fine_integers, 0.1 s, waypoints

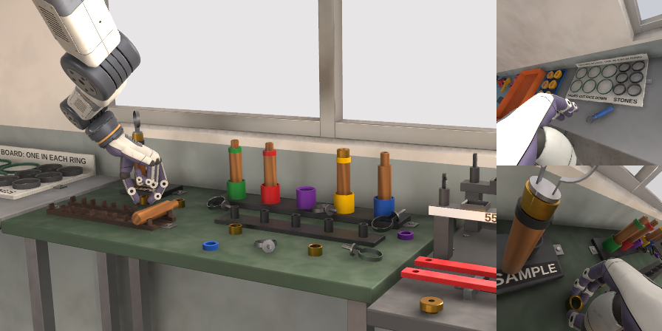R 612 -406 817, -1 0 -100, -8 -100 0, 15, tips 15 33 123, 24 64 125, 6 61 124, -10 40 63, -21 39 57. L 610 -5 1147, 0 0 -100, -100 0 0, 96, tips 15 12 123, 21 -106 124, 4 -106 125, -13 -107 122, -28 -104 102. Base. Camera -955 -277 1220, 95 -21 -22, -23 -97 -3
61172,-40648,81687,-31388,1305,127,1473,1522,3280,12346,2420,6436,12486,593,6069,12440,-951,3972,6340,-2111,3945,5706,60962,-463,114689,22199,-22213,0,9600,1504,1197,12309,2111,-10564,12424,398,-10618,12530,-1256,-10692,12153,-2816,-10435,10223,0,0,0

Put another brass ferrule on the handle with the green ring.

61155,-40704,83446,-31423,1373,1,40,1682,4953,11765,2183,5401,12188,586,5299,12101,-954,3978,6110,-2007,3944,5483,60838,-494,114647,22201,-22215,3,9600,1504,1197,12309,2111,-10564,12424,398,-10618,12530,-1256,-10692,12153,-2816,-10435,10223,6,7,-6
